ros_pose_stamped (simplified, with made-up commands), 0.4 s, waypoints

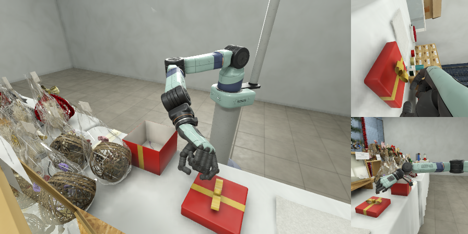R 551 574 64, 46 50 -73, -57 80 19, 14, tips 18 26 106, 18 68 108, 7 43 74, -10 40 66, -21 39 59. Camera 718 846 426, -33 -80 -50, -93 36 3
pose: {position: {x: 0.5509, y: 0.5745, z: 0.0640}, orientation: {x: -0.250, y: 0.897, z: 0.193, w: 0.311}}
gripper: {position: 0.0143}
thumb: {thumb_x: 0.0176, thumb_y: 0.0263, thumb_z: 0.1062}
index: {index_x: 0.0176, index_y: 0.0679, index_z: 0.1082}
middle: {middle_x: 0.0066, middle_y: 0.0434, middle_z: 0.0739}
ring: {ring_x: -0.0096, ring_y: 0.0398, ring_z: 0.0659}
little: {little_x: -0.0215, little_y: 0.0392, little_z: 0.0593}

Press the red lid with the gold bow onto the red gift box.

pose: {position: {x: 0.5114, y: 0.6284, z: 0.0658}, orientation: {x: -0.293, y: 0.882, z: 0.211, w: 0.304}}
gripper: {position: 0.0147}
thumb: {thumb_x: 0.0176, thumb_y: 0.0259, thumb_z: 0.1070}
index: {index_x: 0.0177, index_y: 0.0679, index_z: 0.1081}
middle: {middle_x: 0.0066, middle_y: 0.0434, middle_z: 0.0740}
ring: {ring_x: -0.0096, ring_y: 0.0398, ring_z: 0.0656}
little: {little_x: -0.0209, little_y: 0.0388, little_z: 0.0600}
